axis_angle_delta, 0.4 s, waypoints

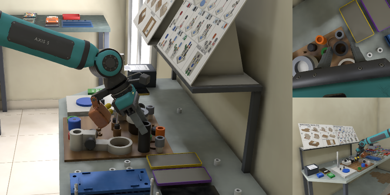R 657 -170 90, 44 -30 -85, -56 -83 0, 49. Camera 51 -1216 637, 47 81 -35, 87 -49 4

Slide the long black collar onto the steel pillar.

position: 0.1 0.0 -0.1; gripper: 2.7
